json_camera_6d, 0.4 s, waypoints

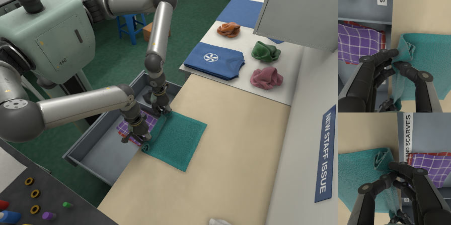R -120 123 864, 12 59 80, -86 -34 38, 0, tips 0 -4 141, 23 -2 143, 0 12 148, -23 1 144. L -35 -2 951, 8 61 79, 87 34 -35, 2, tips 0 8 142, 23 -2 143, 0 -11 147, -23 -2 144. Base. Camera 1592, -4 -59 -81
{"right": {"position": [-0.120, 0.123, 0.864], "rotation": [-0.493, 0.734, -0.466, -0.862, -0.340, 0.376], "gripper": 0.000, "thumb": [0.000, -0.004, 0.141], "index": [0.023, -0.002, 0.143], "middle": [0.000, 0.012, 0.148], "ring": [-0.023, 0.001, 0.144]}, "left": {"position": [-0.035, -0.002, 0.951], "rotation": [0.487, -0.710, 0.508, 0.870, 0.343, -0.354], "gripper": 0.002, "thumb": [0.000, 0.008, 0.142], "index": [0.023, -0.002, 0.143], "middle": [0.000, -0.011, 0.147], "ring": [-0.023, -0.002, 0.144]}, "base": [0.000, 0.000, 0.000]}

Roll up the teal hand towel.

{"right": {"position": [-0.116, 0.126, 0.861], "rotation": [-0.489, 0.734, -0.471, -0.871, -0.441, 0.216], "gripper": 0.000, "thumb": [0.000, 0.010, 0.133], "index": [0.023, -0.004, 0.141], "middle": [0.000, -0.006, 0.141], "ring": [-0.023, -0.005, 0.141]}, "left": {"position": [-0.029, -0.002, 0.948], "rotation": [0.486, -0.711, 0.509, 0.870, 0.449, -0.203], "gripper": 0.000, "thumb": [0.000, -0.008, 0.133], "index": [0.023, 0.003, 0.141], "middle": [0.000, 0.004, 0.141], "ring": [-0.023, 0.004, 0.141]}, "base": [0.000, 0.000, 0.000]}
